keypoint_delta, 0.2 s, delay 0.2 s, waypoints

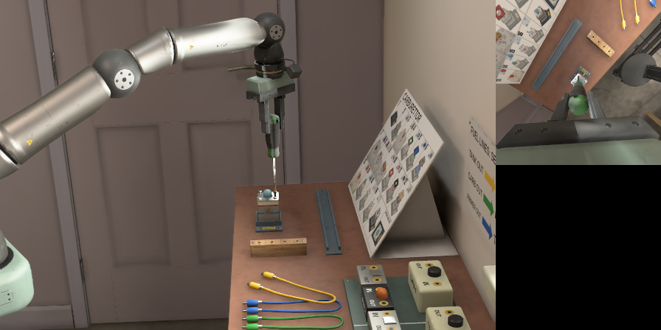R 27 590 1812, 1 100 0, -74 1 -67, 33. Base. Camera 845, -2 35 94, 100 5 0

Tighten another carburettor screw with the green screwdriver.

R499504500504500456492500544 B500500500
